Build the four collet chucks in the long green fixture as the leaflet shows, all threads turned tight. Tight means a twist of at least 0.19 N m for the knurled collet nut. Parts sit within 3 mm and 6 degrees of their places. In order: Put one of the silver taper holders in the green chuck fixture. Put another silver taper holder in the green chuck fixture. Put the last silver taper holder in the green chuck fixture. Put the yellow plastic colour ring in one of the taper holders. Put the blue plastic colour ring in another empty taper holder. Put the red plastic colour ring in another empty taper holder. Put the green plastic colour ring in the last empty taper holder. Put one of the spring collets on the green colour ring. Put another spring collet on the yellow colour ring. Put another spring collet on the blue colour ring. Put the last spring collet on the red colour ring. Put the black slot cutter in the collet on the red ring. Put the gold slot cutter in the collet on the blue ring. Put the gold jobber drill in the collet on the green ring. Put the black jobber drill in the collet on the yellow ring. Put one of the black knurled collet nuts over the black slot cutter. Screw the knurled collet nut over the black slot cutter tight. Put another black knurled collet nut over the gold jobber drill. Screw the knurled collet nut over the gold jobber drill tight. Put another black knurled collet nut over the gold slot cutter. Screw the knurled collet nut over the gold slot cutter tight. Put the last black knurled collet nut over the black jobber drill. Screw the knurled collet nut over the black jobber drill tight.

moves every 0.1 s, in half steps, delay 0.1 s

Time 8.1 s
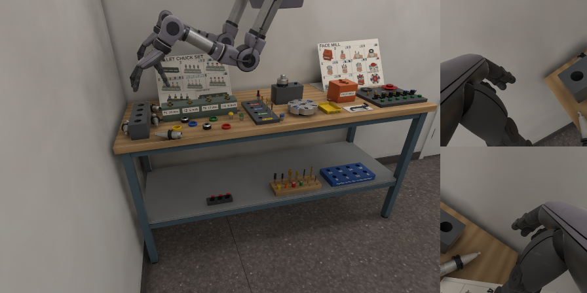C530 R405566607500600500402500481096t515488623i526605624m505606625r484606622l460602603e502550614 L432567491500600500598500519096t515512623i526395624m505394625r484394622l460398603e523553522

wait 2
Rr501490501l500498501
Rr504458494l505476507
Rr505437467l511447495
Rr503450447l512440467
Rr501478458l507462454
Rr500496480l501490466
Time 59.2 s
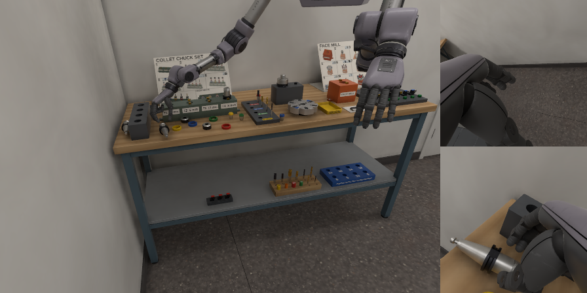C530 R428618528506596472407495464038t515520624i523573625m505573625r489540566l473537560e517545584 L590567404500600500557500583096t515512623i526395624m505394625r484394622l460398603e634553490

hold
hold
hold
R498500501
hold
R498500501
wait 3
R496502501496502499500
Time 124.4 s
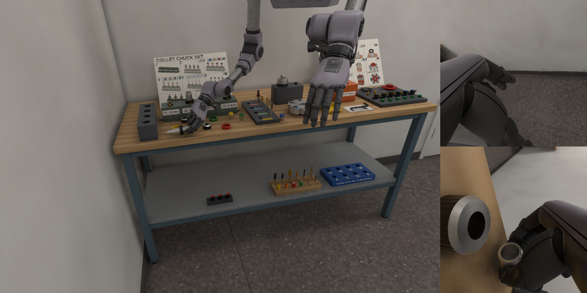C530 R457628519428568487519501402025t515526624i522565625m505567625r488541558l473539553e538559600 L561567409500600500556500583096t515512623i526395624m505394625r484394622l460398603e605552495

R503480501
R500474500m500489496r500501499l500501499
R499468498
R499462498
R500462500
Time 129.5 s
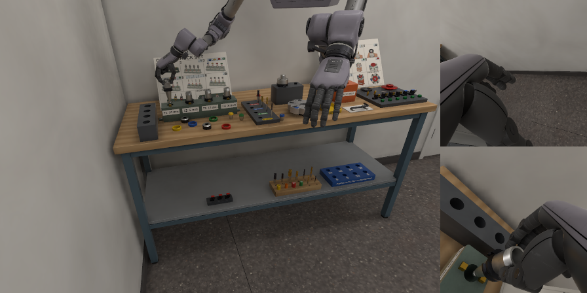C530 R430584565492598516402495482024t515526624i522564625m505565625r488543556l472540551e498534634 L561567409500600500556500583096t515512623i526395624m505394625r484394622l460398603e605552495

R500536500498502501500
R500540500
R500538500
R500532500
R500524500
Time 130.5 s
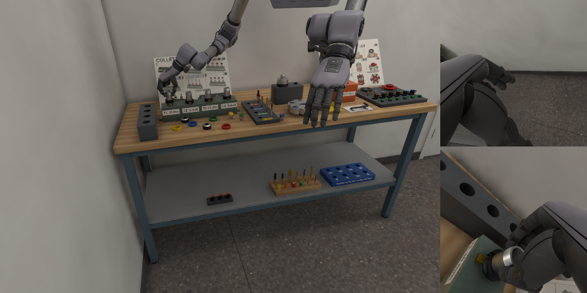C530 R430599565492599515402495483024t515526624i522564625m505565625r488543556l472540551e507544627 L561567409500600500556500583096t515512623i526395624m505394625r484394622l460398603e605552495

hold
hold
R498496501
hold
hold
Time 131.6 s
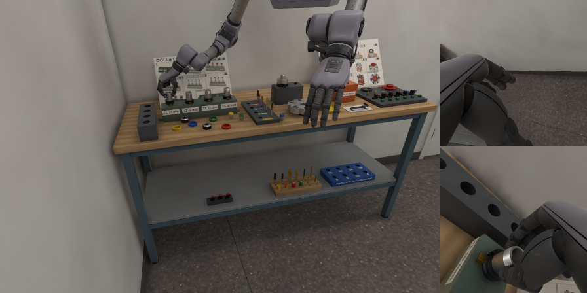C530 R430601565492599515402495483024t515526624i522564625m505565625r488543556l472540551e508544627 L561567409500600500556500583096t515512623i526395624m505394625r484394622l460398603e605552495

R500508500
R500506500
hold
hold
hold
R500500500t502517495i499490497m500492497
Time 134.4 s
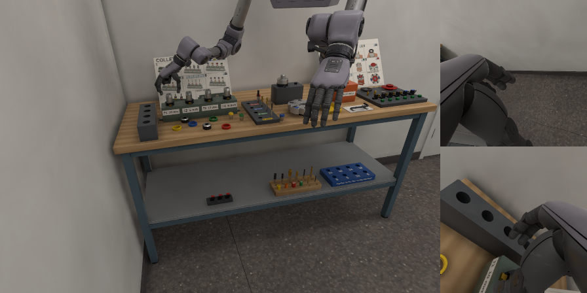C530 R436592547495599510402497483064t515507624i524586626m505587625r489540566l473538559e513553611 L561567409500600500556500583096t515512623i526395624m505394625r484394622l460398603e605552495

R519572446492498496500
R513586466492498496500
R508586480492500496500
R504572492493500498500
R501558497
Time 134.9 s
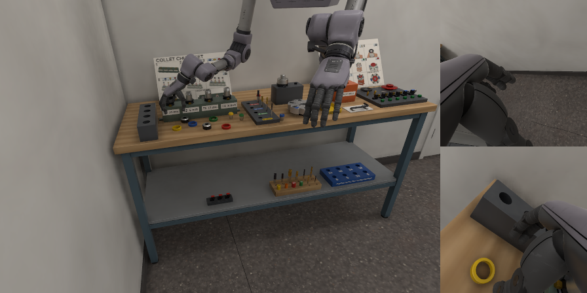C530 R441611533499600503402500481065t515507624i524586626m505587625r489540566l473538559e522559595 L561567409500600500556500583096t515512623i526395624m505394625r484394622l460398603e605552495

R500544500497500499500
R500536500497500499500
R499520503497500499500
R501506502
hold
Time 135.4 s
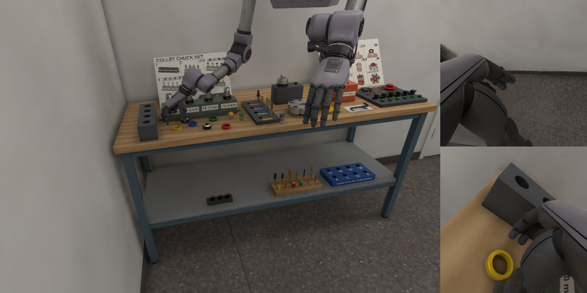C530 R442622532500600500402500481065t515507624i524586626m505587625r489540566l473538559e523559593 L561567409500600500556500583096t515512623i526395624m505394625r484394622l460398603e605552495

hold
R498514501t500503500i500499500m500498500
R497526499499498503500t500506500i500496500m500495500
R499526498t500506500
R500520500500500500500t500505500i500495500m500495500
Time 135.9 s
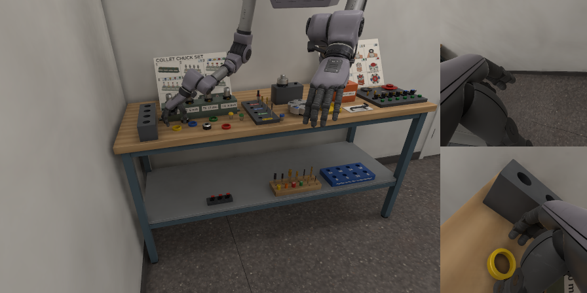C530 R441625532500600500402500480061t515509624i524585626m505585625r489540566l473538559e523559593 L561567409500600500556500583096t515512623i526395624m505394625r484394622l460398603e605552495

R498516501t500505500i500495500m500495500
R500516500i500495500m500495500
R501512502t500504500i500495500m500495500
Rt500503500i500495500m500495500
Rt500504500i499495500m500495500
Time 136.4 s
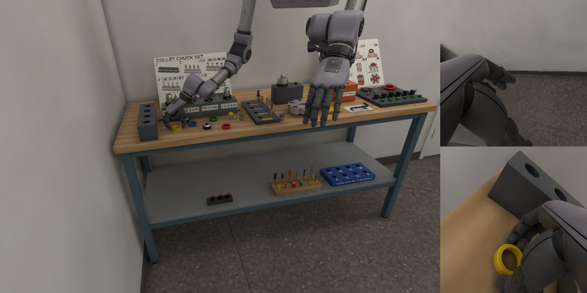C530 R441630532500600500402500480045t515517624i523577626m505576625r489540566l473538559e522559591 L561567409500600500556500583096t515512623i526395624m505394625r484394622l460398603e605552495

Ri499494500m500495500
Rt500499500i499494500m500501500
Rt500503500i500499500m500499500
Rt501509499i500498499m500497499r500501498l500500499
Rt501512499i500498499m500495499r500500497l500500497
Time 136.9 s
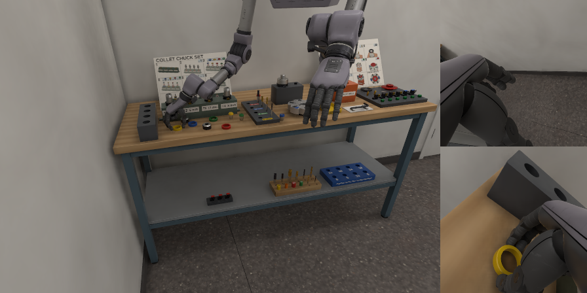C530 R441630532500600500402500480042t515516624i523572626m505574625r489540566l473538559e522559591 L561567409500600500556500583096t515512623i526395624m505394625r484394622l460398603e605552495

Rt501508499m500496499r500500497
Rt501508499i500495499r500500497
R500494500m500495499r500500497l500500498
R500468500r500500497l500500498
R501438502r500500497l500500498
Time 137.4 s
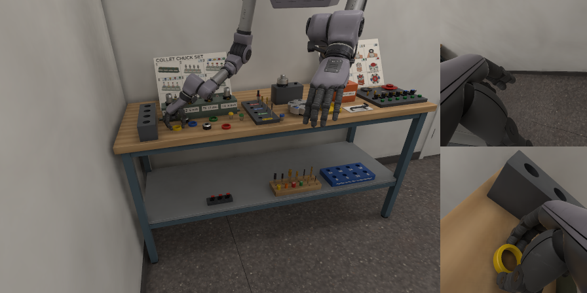C530 R441629532500600500402500480039t515519624i523573625m505573625r489540561l473538556e522559591 L561567409500600500556500583096t515512623i526395624m505394625r484394622l460398603e605552495

R502414506r500501497l500501498
R504404511t500510498l500501498
R508400523t500511498i500494499m500494498r500501498l500501498
R511404536t501512498r500501498l500501498
R518416555r500501499
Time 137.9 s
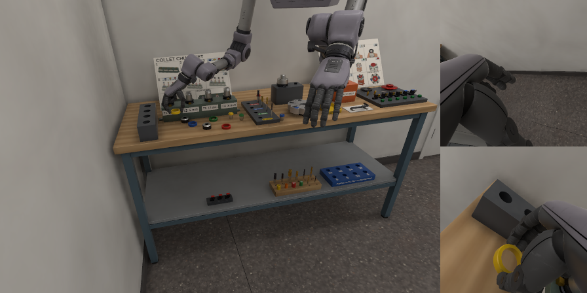C530 R442606535499600500402499480039t515519624i523573625m505573625r488541557l473539553e522558601 L561567409500600500556500583096t515512623i526395624m505394625r484394622l460398603e605552495

R524432574r500502499l500501499
R530464589
R532486597
R531500593
R528506579
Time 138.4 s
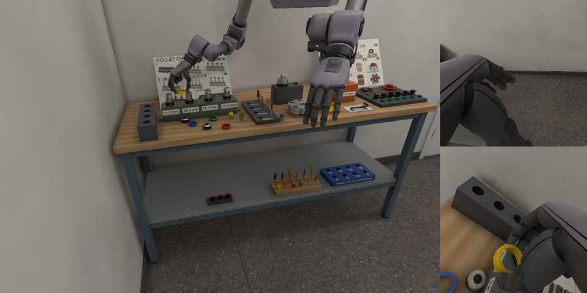C530 R449592555499600500402499480039t515519624i523572625m505573625r488543556l472540551e517545631 L561567409500600500556500583096t515512623i526395624m505394625r484394622l460398603e605552495

R521514558
R514520540
R507514521
R503504508
hold
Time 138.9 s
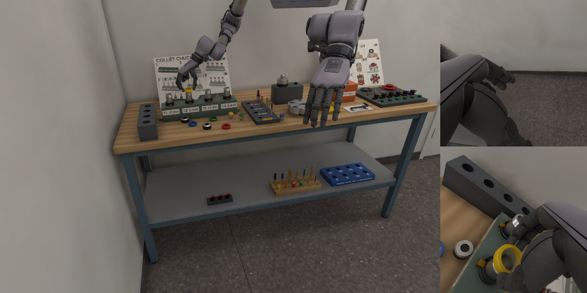C530 R455595570500600500402499480039t515519624i523572625m505573625r488543556l472540551e514529648 L561567409500600500556500583096t515512623i526395624m505394625r484394622l460398603e605552495

hold
hold
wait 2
R497504499
R497506499502502499500
hold
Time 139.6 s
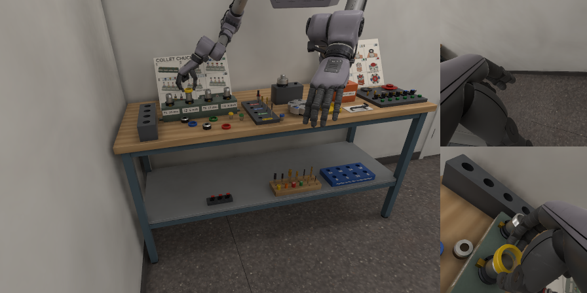C530 R454596570500600500402500480039t515519624i523572625m505573625r488543556l472540551e514529648 L561567409500600500556500583096t515512623i526395624m505394625r484394622l460398603e605552495

R500506500502500499500
R498510501
R499510498
R500510500
R500510500
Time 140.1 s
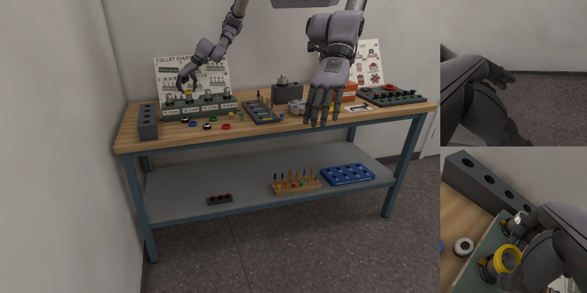C530 R454598570500600501402500481039t515519624i523572625m505573625r488543556l472540551e516532646 L561567409500600500556500583096t515512623i526395624m505394625r484394622l460398603e605552495

R500510500
R500510500
R500510500
R500510500
R500510500
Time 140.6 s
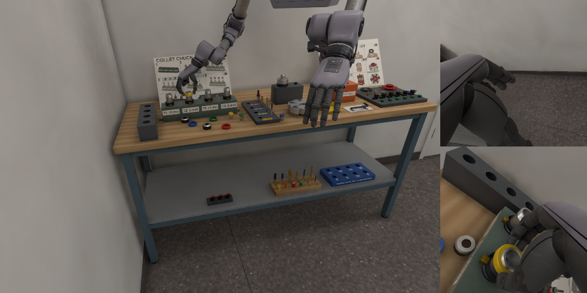C530 R454601570500600501402501481039t515519624i523572625m505573625r488543556l472540551e519535644 L561567409500600500556500583096t515512623i526395624m505394625r484394622l460398603e605552495

R500510500
R500510500
R500510500
R500510500
R500510500
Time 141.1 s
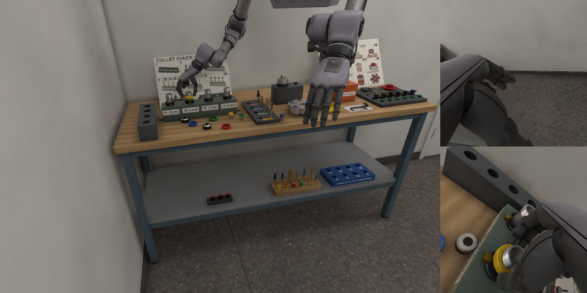C530 R454603570500600501402500481039t515519624i523572625m505573625r488543556l472540551e520537643 L561567409500600500556500583096t515512623i526395624m505394625r484394622l460398603e605552495

R500510500
R500510500
R500510500
R500508500
hold
